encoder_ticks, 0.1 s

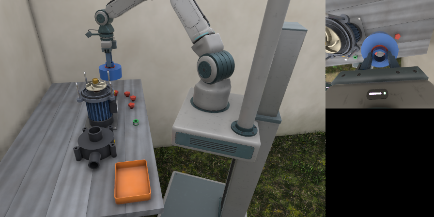R joints 37 40 35 87 -25 61 -19, 608 -140 1015, 0 0 -100, 38 -92 0, 43. Torso joints 561. Base. Camera 30 814 1401, 24 -82 -52, -96 -29 2
2472,2506,2445,3042,1764,2737,1834,43,561,0,0,2048

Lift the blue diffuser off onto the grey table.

2466,2571,2425,3070,1714,2653,1864,34,562,0,0,2048
